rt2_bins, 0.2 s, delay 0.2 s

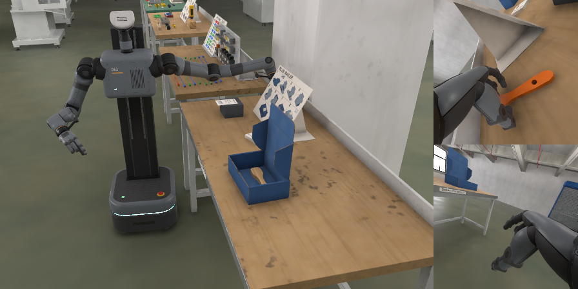R 508 -222 -24, 27 49 -83, 88 23 42, 52, tips 17 -1 124, 28 93 125, 6 44 75, -13 40 67. L 63 865 12, 4 17 -98, -99 -13 -7, 28, tips 17 -16 108, 27 -76 109, 6 -44 75, -13 -40 67. Base. Camera 2275 224 907, -88 11 -46, 13 99 -1

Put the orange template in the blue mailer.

0 128 128 128 128 128 128 115 128 128 128 128 128 128 128 128 128 128 128 128 128 128 127 128 128 128 181 128 128 128 128 128 128 128 128 128 128 128 128 128 128 128
